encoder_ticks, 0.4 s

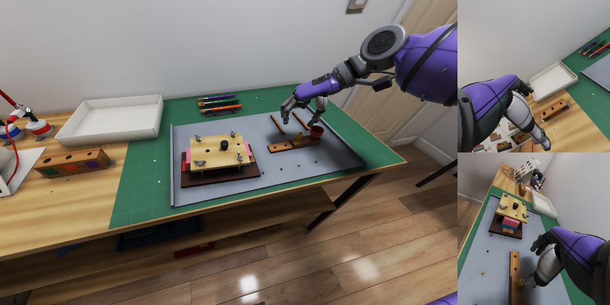R joints 129 74 -100 92 121 -61 -49, 514 -319 119, 1 2 -100, 50 87 3, 54, tips 15 13 124, 24 82 126, 6 81 125, -10 40 66. L joints 140 75 -71 106 87 -94 30, 477 353 328, 0 0 -100, -100 0 0, 96, tips 15 12 123, 21 -106 124, 4 -106 125, -13 -107 122. Torso joints 382. Base. Head -14 48. Camera 178 -19 419, 65 -16 -74, -24 -97 0
3512,2885,915,3094,3423,1349,1486,54,15,13,124,24,82,126,6,81,125,-10,40,66,3642,2900,1242,3251,3033,980,2391,96,15,12,123,21,-106,124,4,-106,125,-13,-107,122,382,0,0,2048,1889,2594

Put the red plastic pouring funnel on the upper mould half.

3483,2906,923,2946,3485,1275,1320,54,15,12,125,24,82,125,6,82,126,-10,40,65,3641,2900,1242,3251,3033,980,2390,96,15,12,123,21,-106,124,4,-106,125,-13,-107,122,382,0,0,2048,1889,2594
